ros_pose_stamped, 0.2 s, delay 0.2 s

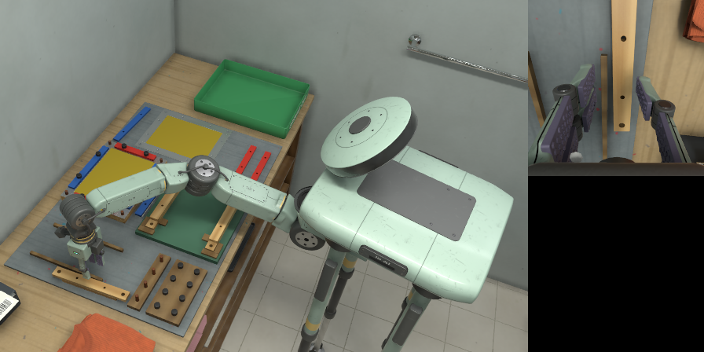R 699 436 108, -1 0 -100, -21 98 0, 43. Base. Camera -70 1006 1457, 29 -63 -72, -85 -51 10
pose: {position: {x: 0.6988, y: 0.4361, z: 0.1082}, orientation: {x: 0.106, y: -0.994, z: 0.001, w: 0.005}}
gripper: {position: 0.0426}
base: {forward: 0.0000, left: 0.0000, turn_left: 0.000}

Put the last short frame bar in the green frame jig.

pose: {position: {x: 0.7019, y: 0.4471, z: 0.1080}, orientation: {x: 0.106, y: -0.994, z: -0.001, w: 0.000}}
